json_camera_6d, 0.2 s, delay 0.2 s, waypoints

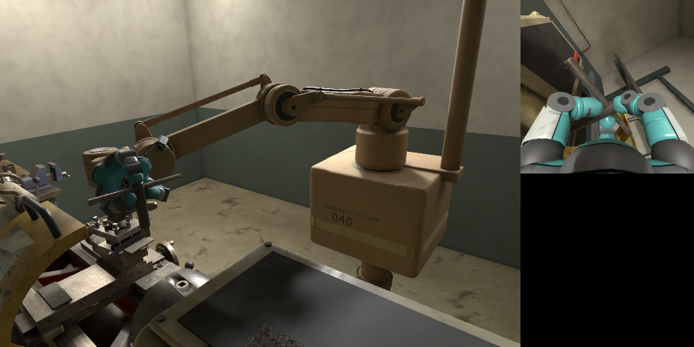R -194 26 531, 61 18 -77, -72 -27 -64, 17, tips 0 -18 108, 17 10 111, -16 9 111. Camera 1623, -5 -94 -34
{"arm": {"position": [-0.194, 0.026, 0.531], "rotation": [0.322, -0.946, 0.033, -0.721, -0.268, -0.639], "gripper": 0.017, "thumb": [0.000, -0.018, 0.108], "index": [0.017, 0.010, 0.111], "middle": [-0.016, 0.009, 0.111]}}

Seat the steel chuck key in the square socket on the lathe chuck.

{"arm": {"position": [-0.190, 0.074, 0.549], "rotation": [0.323, -0.946, 0.033, -0.721, -0.268, -0.639], "gripper": 0.002, "thumb": [0.000, -0.011, 0.103], "index": [0.002, 0.001, 0.095], "middle": [-0.002, 0.003, 0.097]}}
